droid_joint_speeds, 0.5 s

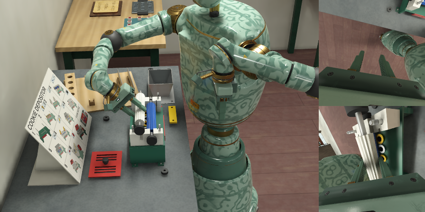R joints 89 16 -88 74 -87 107 -37, 423 3 170, -61 37 -71, 61 -36 -71, 37. L joints 169 78 -134 130 164 -129 65, 313 348 327, -1 0 -100, -52 -85 0, 42. Torso joints 325. Base. Camera 1083 1223 1125, -44 -71 -56, -84 54 -2

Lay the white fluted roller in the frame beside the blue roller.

[-0.03, 0.00, -0.02, 0.00, -0.02, -0.04, 0.01, 0.76, 0.00, 0.00, 0.00, 0.00, 0.00, 0.00, 0.00, 0.61, 0.000, 0.000, 0.000, 0.000]
